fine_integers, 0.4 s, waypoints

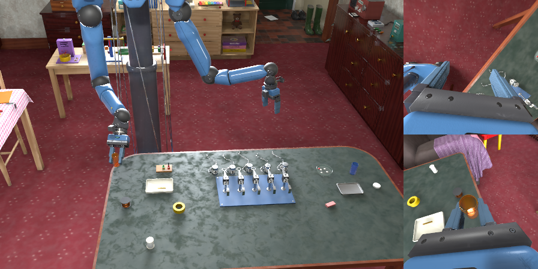R 541 -137 145, 78 -17 -60, -21 -98 0, 33. L 236 689 189, 5 12 -99, 93 36 9, 94. Base. Camera 1924 67 1257, -81 11 -58, 13 99 1
54090,-13702,14461,27098,-2952,13641,3337,23592,68871,18864,-17506,-25704,-1975,9400,0,0,0

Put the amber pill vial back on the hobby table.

53623,-14014,6172,27105,-2936,13633,2358,23610,68868,18851,-17505,-25703,-1974,9400,-6,5,0
